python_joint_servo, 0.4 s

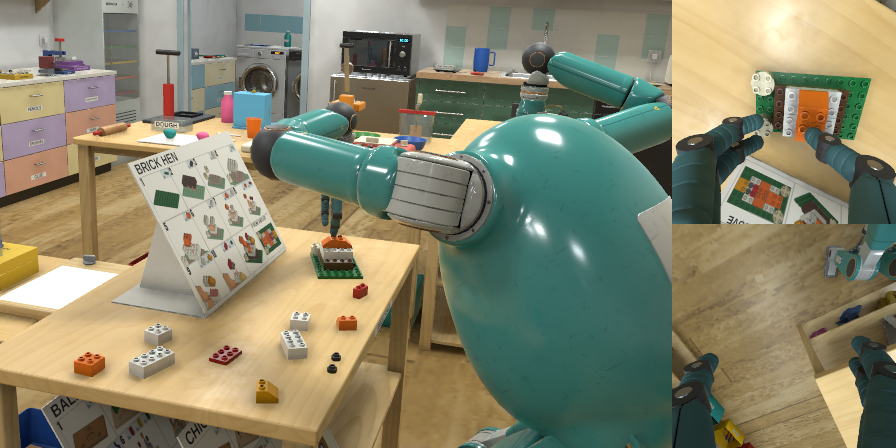R joints 129 145 -73 130 117 -107 -72, 248 -461 944, 0 1 -100, 0 100 1, 126, tips 0 -75 146, 12 74 147, -12 74 147. L joints 121 24 -71 77 -94 90 -145, 525 -109 808, 7 -7 -99, -72 69 -10, 40, tips 0 29 145, 12 -28 147, -12 -28 147. Torso joints 315. Base. Camera -402 1117 1251, 58 -77 -28, -79 -61 5
right.servo_j([2.252, 2.526, -1.279, 2.272, 2.039, -1.863, -1.257])
right.gripper.move(0.126)
right.move_thumb(0.000, -0.075, 0.146)
right.move_index(0.012, 0.074, 0.147)
right.move_middle(-0.012, 0.074, 0.147)
left.servo_j([2.116, 0.422, -1.233, 1.340, -1.647, 1.567, -2.536])
left.gripper.move(0.040)
left.move_thumb(0.000, 0.029, 0.145)
left.move_index(0.012, -0.028, 0.147)
left.move_middle(-0.012, -0.028, 0.147)
torso.move(0.315)
base.move(0.000, 0.000, 0.000)

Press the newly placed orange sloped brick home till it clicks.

right.servo_j([2.250, 2.522, -1.282, 2.269, 2.037, -1.861, -1.258])
left.servo_j([2.095, 0.419, -1.248, 1.346, -1.668, 1.544, -2.533])
